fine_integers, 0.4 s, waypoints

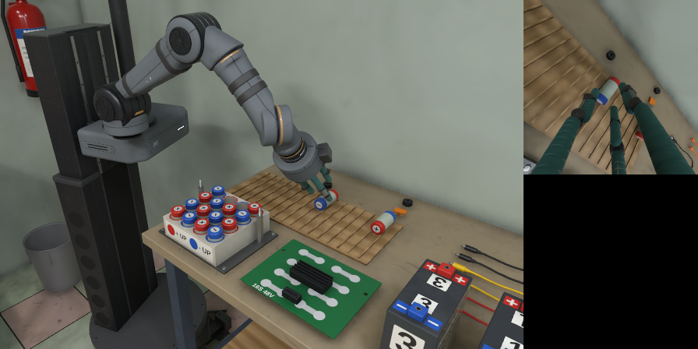R 632 5 64, 22 61 -76, 26 71 65, 47. Base. Camera 816 -867 563, -33 82 -46, 93 37 0
63241,525,6395,4848,27992,10389,4660,0,0,0

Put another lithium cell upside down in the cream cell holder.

63376,1285,3077,4873,27970,10372,4660,3,7,2
